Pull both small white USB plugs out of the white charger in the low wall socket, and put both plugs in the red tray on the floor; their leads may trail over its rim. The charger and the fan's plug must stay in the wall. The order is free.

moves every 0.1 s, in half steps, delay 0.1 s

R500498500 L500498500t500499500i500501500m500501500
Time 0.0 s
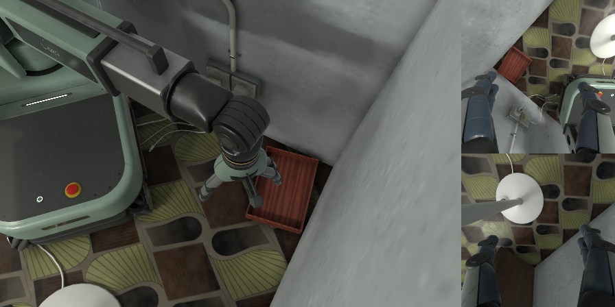C565 R402702233500600500596500529126t500425646i512574647m488574647e387637253 L499668308500600500404500471126t500575645i512426647m488426647e479610322

L500498511506496498500t500488500i500512500m500512500
L502500529518490496500i500512500m500512500
L503502556533480493500t500489500i500511500m500511500
L504506583547472490500t500493499i500511499m500511499
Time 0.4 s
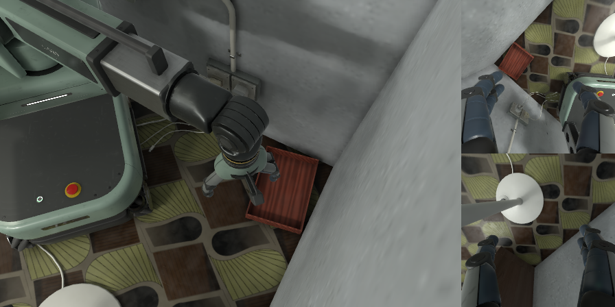C565 R402701233500600500596500529126t500425646i512574647m488574647e387637253 L500669313502600509406504466108t500563646i512438647m488438647e478610322

L505508600557468486500t500494500i500511500m500511500
L507508610562468484500t500494500i500511500m500511500
L508508612565468481500t500494500i500512500m500512500
L509510616569470478500t500493500i500512500m500512500
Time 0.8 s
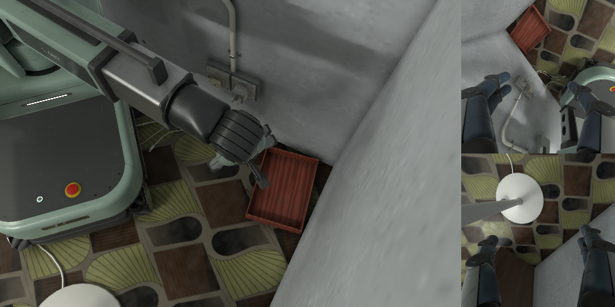C565 R402701233500600500596500529126t500425646i512574647m488574647e387637253 L501670332505590543415526454088t500556646i512451647m488451647e477616320

L508510618567474474500t500492500i500512500m500512500
L508510618568476472500t500491500i500512500m500512500
L506512621568480470500t500491500i500511500m500511500
L507512623567484468500t500491500i500505500m500505500
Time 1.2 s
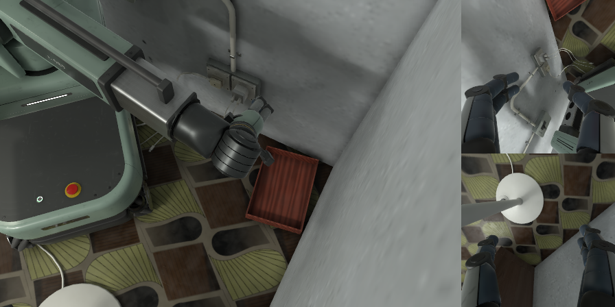C565 R402701233500600500596500529126t500425646i512574647m488574647e387637253 L502672353508566575429556458064t500546646i512465647m488465647e477630321

L508514624567490468500t500491500i500504500m500504500
L508514626568494465500t500489500
L508514624566498466500t500495499i500506499m500506499
L506512619560504466500t500481495i500517496m500517496
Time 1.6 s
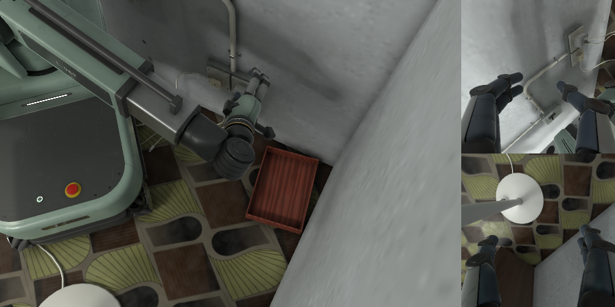C565 R402701233500600500596500529126t500425646i512574647m488574647e387637253 L504674372512534593442579479051t500536646i512468647m488468647e476644327

L506510602550506472500t500493499i500505499m500505499
L504508579539508478500t500479495i500513497m500513497
L503506550525506487500t500506502i500491502m500491502
L500504525513504493500
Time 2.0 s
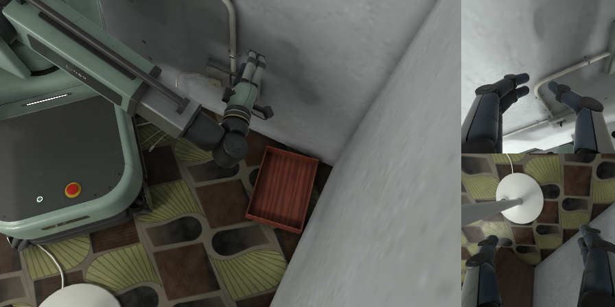C565 R402701233500600500596500529126t500425646i512574647m488574647e387637253 L505675390518502598456589506023t500520642i512480644m488480644e473663340

L499500509
hold
hold
hold
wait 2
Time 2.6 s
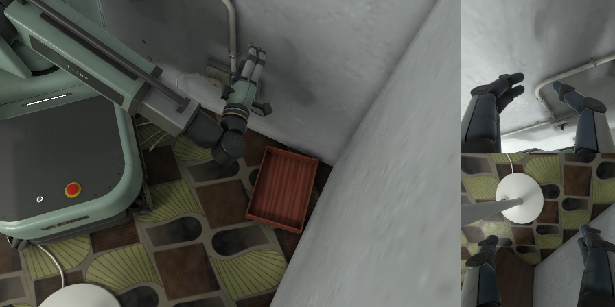C565 R402701233500600500596500529126t500425646i512574647m488574647e387637253 L505675391519500598457590508045t500531645i512470646m488470646e473664341

L500496500
hold
L498496501
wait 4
R500504500 L500502500
R500512500e500514500 L500510500e501514502
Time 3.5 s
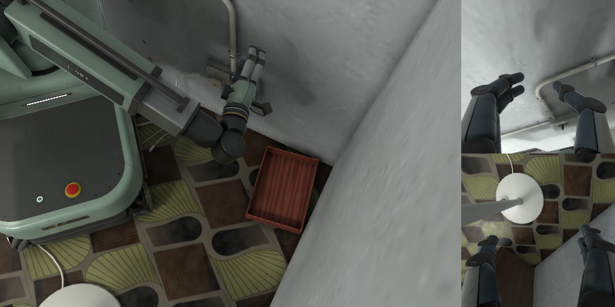C565 R402701233500600500596500529126t500425646i512574647m488574647e387637253 L505675391519500598457590508045t500531645i512470646m488470646e473664341

R500522500e500524500 L500522500e500524500
R498532501e500534500 L500532500e502536499
R498540501e500542500 L500540500e502544499
R500552500e500554500 L500552500e500556500
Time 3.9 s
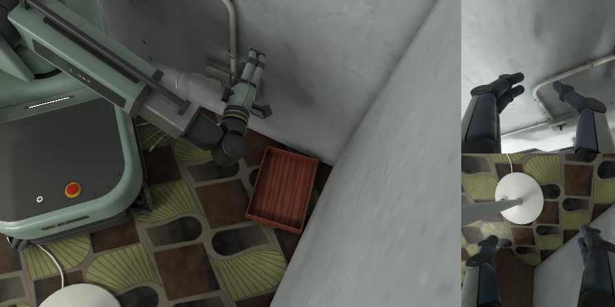C565 R402705233500600500596500529126t500425646i512574647m488574647e387640253 L505678391519500598457590508045t500531645i512470646m488470646e473667341

R499560498e500560500 L499560498e502562499
R499568498e500568500 L499568498e502568499
R500568500e500566500 L497566499e502568499
R500564500e500564500 L498562501e500564500
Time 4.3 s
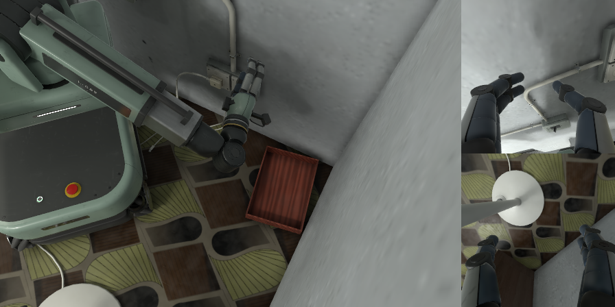C565 R402715233500600500596500529126t500425646i512574647m488574647e387651253 L505689391519500598457590508045t500531645i512470646m488470646e473677341

R500556500e500558500 L498556501e500558500
R500554500e500556500 L500554500e502558499
R500554500e500554500 L500552500e502556499
R500554500e500556500 L500554500e502556499
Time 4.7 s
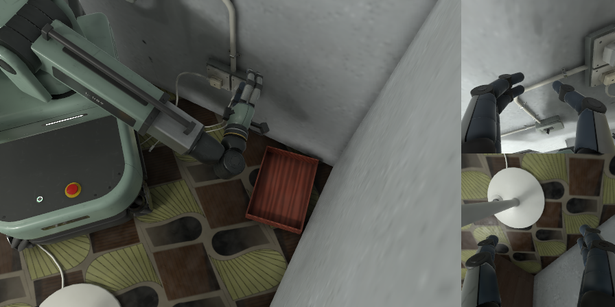C565 R402727233500600500596500529126t500425646i512574647m488574647e387664253 L505701391519500598457590508045t500531645i512470646m488470646e473690341

R498558501e500558500 L500558500e502560499
R498554501e500556500 L500554500e502558499
R500556500e500556500 L500554500e500558500
R500558500e500558500 L500556500e500560500
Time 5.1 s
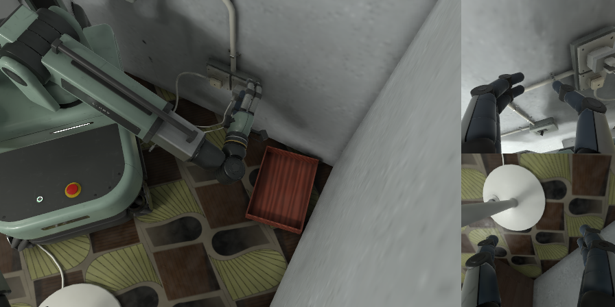C565 R402737233500600500596500529126t500425646i512574647m488574647e387674253 L505711391519500598457590508045t500531645i512470646m488470646e473700341

R500558500e500560500 L500558500e500560500
R500556500e500558500 L498556501e500560500
R499554498e500556500 L498554501e500556500
R499556498e500556500 L500554500e500558500
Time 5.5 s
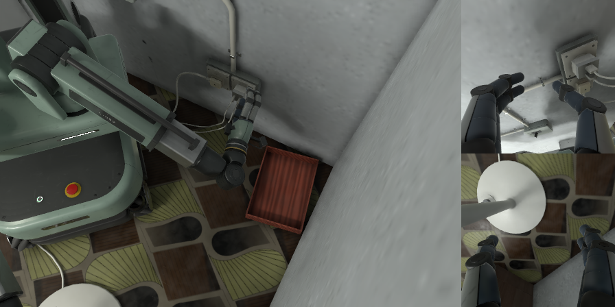C565 R402747233500600500596500529126t500425646i512574647m488574647e387684253 L505721391519500598457590508045t500531645i512470646m488470646e473710341

R500556500e500558500 L499556498e502558499
R500556500e500558500 L499556498e502558499
R500556500e500558500 L500556500e500560500
R500556500e500556500 L500554500e500558500
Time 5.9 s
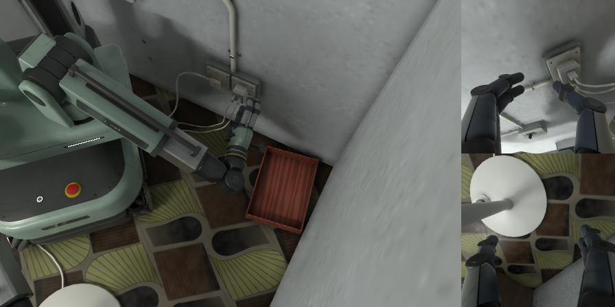C565 R402757233500600500596500529126t500425646i512574647m488574647e387694253 L505731391519500598457590508045t500531645i512470646m488470646e473720341

R500554500e500556500 L500554500e500558500
R498552501e498554501 L500552500e500556500
R500548500e498550501 L500548500e500552500
R500542500e500544500 L500540500e500544500
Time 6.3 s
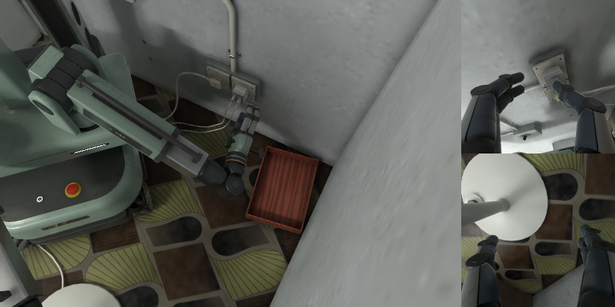C565 R402766233500600500596500529126t500425646i512574647m488574647e387701253 L505739391519500598457590508045t500531645i512470646m488470646e473728341

R500532500 L498530501
R500520500e499520503 L498518501e500522500
hold
hold
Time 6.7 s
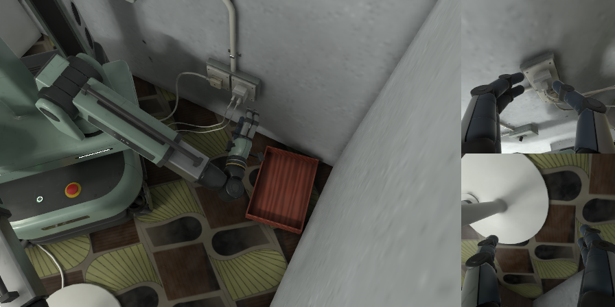C565 R402772233500600500596500529126t500425646i512574647m488574647e387708253 L504746391519500598457590508045t500531645i512470646m488470646e473734341

hold
hold
L499500503t500499500i500501500m500501500
L494500519502500499500t500496500i500505500m500505500
L488500538
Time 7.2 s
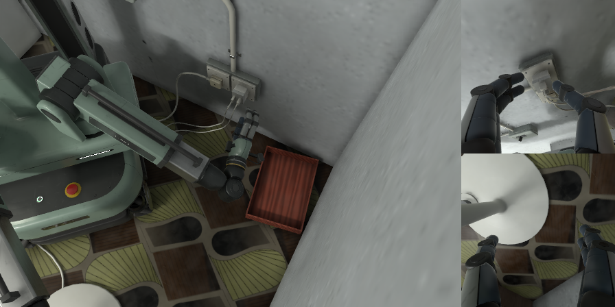C565 R402772233500600500596500529126t500425646i512574647m488574647e387708253 L504746392519500598457590508044t500531645i512470646m488470646e472735342

L485500548t500496500i500505500m500505500
L482500546t500499500i500500501m500500501
L484500539t500490497i500508498m500508498
L486498532t500497500i500502500m500502500
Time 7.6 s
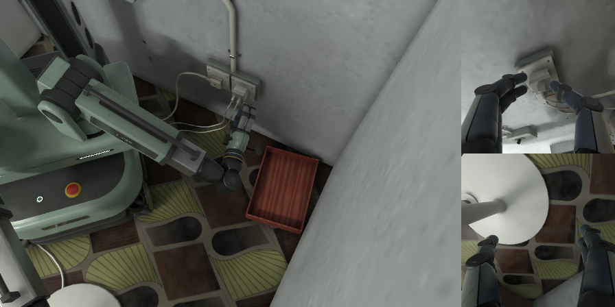C565 R402772233500600500596500529126t500425646i512574647m488574647e387708253 L502746399519500598457590509036t500527645i512474647m488474647e469735349

L489498523t500487497i500512497m500512497
L492498513t500503502i500499501m500499501
Li500497501m500497501
L499498503t500506502
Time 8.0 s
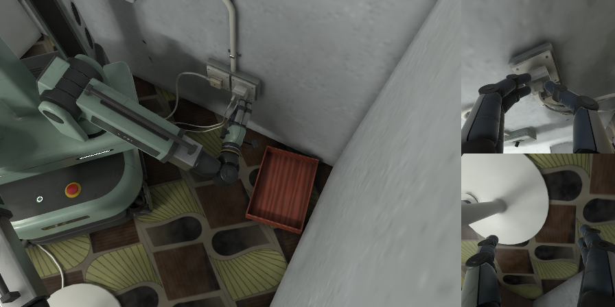C565 R402772233500600500596500529126t500425646i512574647m488574647e387708253 L500746403519500598457590509019t500518643i512482645m488482645e468734351

hold
Li500499500m500499500
hold
hold
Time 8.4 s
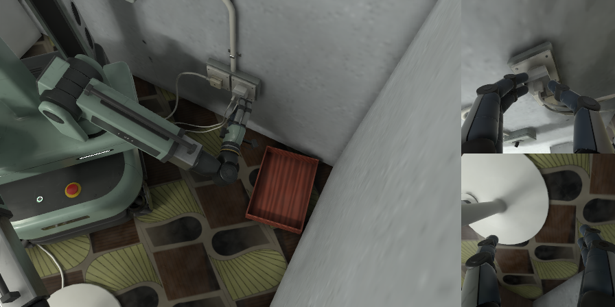C565 R402772233500600500596500529126t500425646i512574647m488574647e387708253 L500746403519500598457590509030t500524645i512477647m488477647e468734351

Lt500495500i500505500m500505500
hold
Lt500495500i500505500m500505500
Lt500495500i500505500m500505500
Lt500495500i500505500m500505500
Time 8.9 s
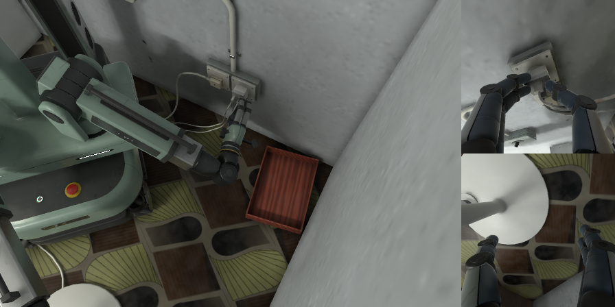C565 R402772233500600500596500529126t500425646i512574647m488574647e387708253 L500746403519500598457590509019t500519645i512482647m488482647e468734351

Lt500495500i500505500m500505500
Lt500495500i500505500m500505500
Lt500500499i500505500m500505500
Lt500501500i500505500m500501500
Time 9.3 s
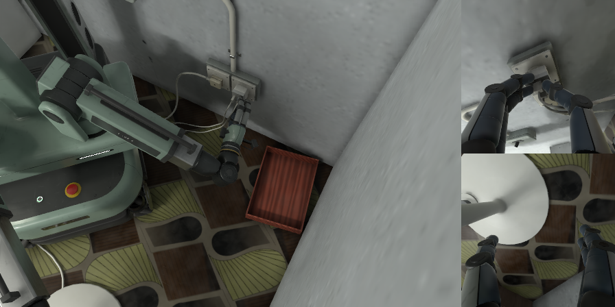C565 R402772233500600500596500529126t500425646i512574647m488574647e387708253 L500746403519500598457590509011t500515646i512487647m488486647e468734351

Li500505500
Li500505500
Li500505500
Li500506500
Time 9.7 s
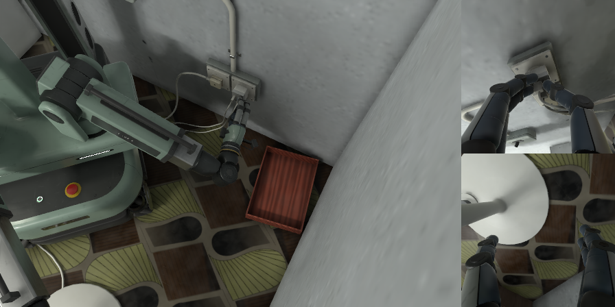C565 R402772233500600500596500529126t500425646i512574647m488574647e387708253 L500746403519500598457590509009t500516646i512493647m488486647e468734351

Li500506500
Lt500498499i500501499m500502499
Lt500482492i500512493m500515494
Lt500469482i500521486m500526487
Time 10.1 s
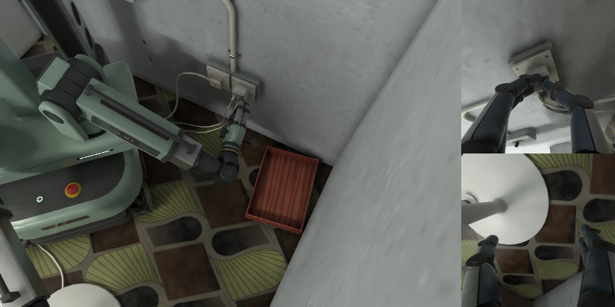C565 R402772233500600500596500529126t500425646i512574647m488574647e387708253 L500746403519500598457590509006t500516645i512498646m488487647e468734351

Lt500465477i500524484m500530484
L499498498i500519488
L498496494t500468478m500531483
L496496489t500465475i500518487m500534480
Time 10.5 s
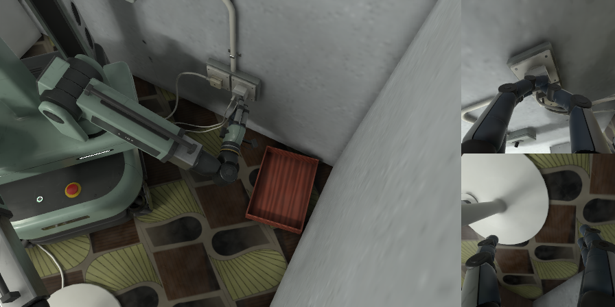C565 R402772233500600500596500529126t500425646i512574647m488574647e387708253 L500746403519500598457590509000t500510643i512508641m488487647e468735352

L492496484
L490498478m500535480
L486498473
L485498469
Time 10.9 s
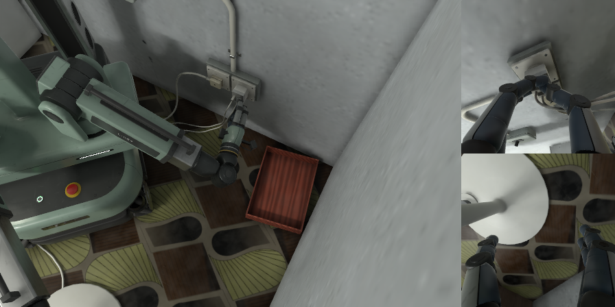C565 R402772233500600500596500529126t500425646i512574647m488574647e387708253 L499746401519500598457590509000t500509643i512508641m488486647e467734350

L487498475
L490498482
L494498489
hold
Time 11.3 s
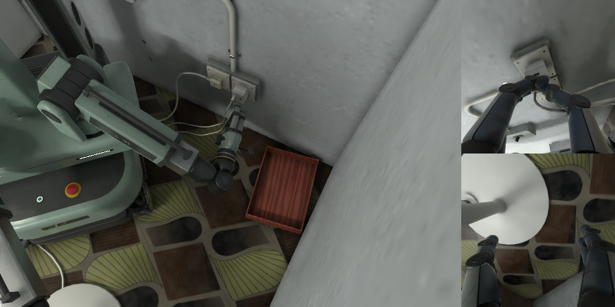C565 R402772233500600500596500529126t500425646i512574647m488574647e387708253 L497746397519500598457590509000t500508642i512508641m488485648e465734347

hold
hold
L507500485490500508500
L516504467480500516500
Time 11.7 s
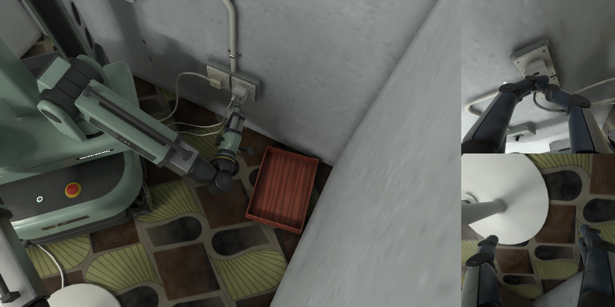C565 R402772233500600500596500529126t500425646i512574647m488574647e387708253 L497746397519500598457590508000t500507642i512508640m488485648e465734347

L531514444463502528500
L544524432451502536500
L554536426442504540500
L561546428437508537500
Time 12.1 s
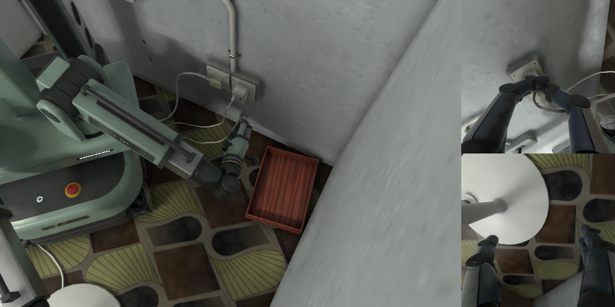C565 R402772233500600500596500529126t500425646i512574647m488574647e387708253 L504751386517529594440579486000t500507642i512509640m488484648e472724340

L565552431433510532500
L568558434431510526500
L569564438429510521500
L571570441429512514500
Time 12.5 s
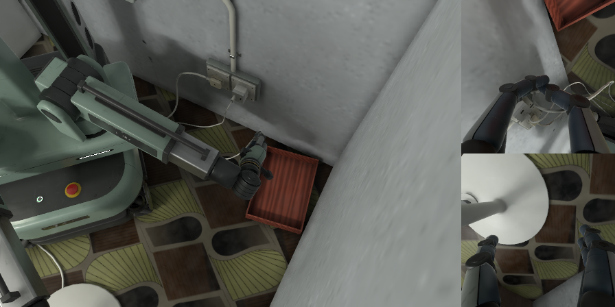C565 R402772233500600500596500529126t500425646i512574647m488574647e387708253 L515762374513566574426556462000t500507642i512509640m488484648e485716339

L569576444426512507500
L568582446426510501500
L567588449425508492500
L566592453427506485500
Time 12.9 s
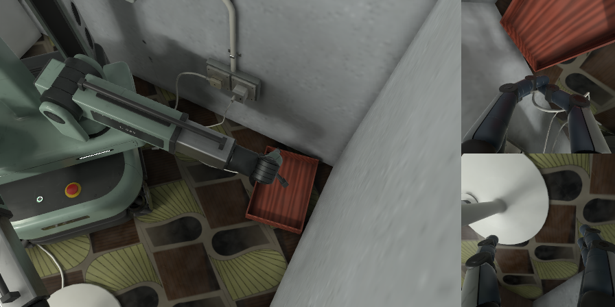C565 R402772233500600500596500529126t500425646i512574647m488574647e387708253 L526775365514589543423537449000t500506641i512509640m488484648e493715345

L561600457429504478500
L558602460433500473500t500469478m500538478
L548604466440496468500
L539600473448492467500
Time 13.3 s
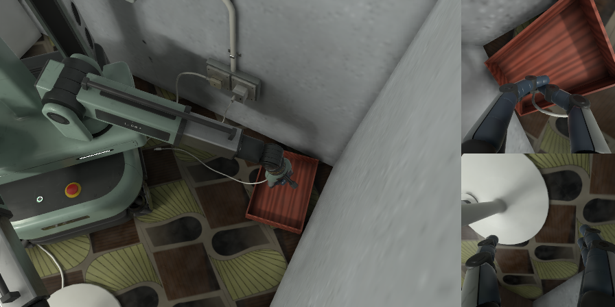C565 R402772233500600500596500529126t500425646i512574647m488574647e387708253 L538795355529596500426522437000t500506641i512509640m488484648e498728360

L526588484463492473500
L518572490477494483500
L509558495
L505546496494498496500
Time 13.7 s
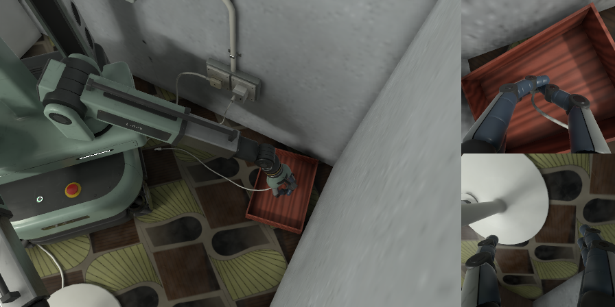C565 R402772233500600500596500529126t500425646i512574647m488574647e387708253 L543809352540590485431519430000t500506641i512509640m488484648e496742364

L502530499
L500514500499500498500
hold
hold
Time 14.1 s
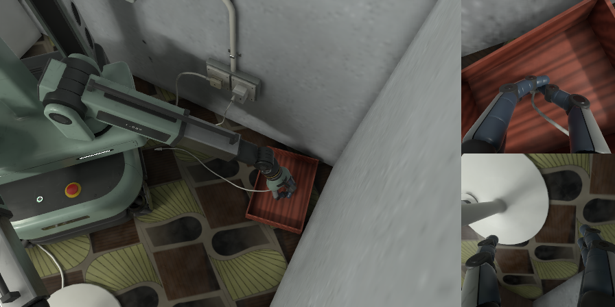C565 R402772233500600500596500529126t500425646i512574647m488574647e387708253 L543813352541590485431520430000t500506641i512509640m488484648e496746365

hold
hold
hold
hold
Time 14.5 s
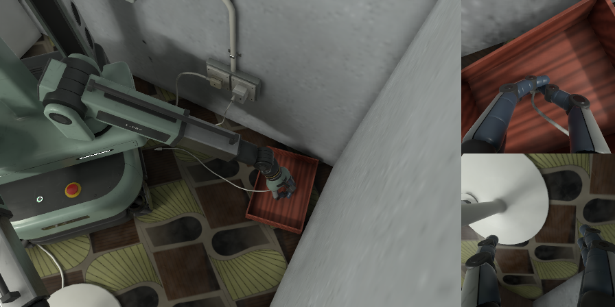C565 R402772233500600500596500529126t500425646i512574647m488574647e387708253 L543813352541590485431520430000t500506641i512509640m488484648e496746365

L497498499t500482490i500510494m500524490
L497498497t500498499i500501499m500503499
L496498495t500502500i500498500m500498500
L496496495t500503500i500496500m500496500
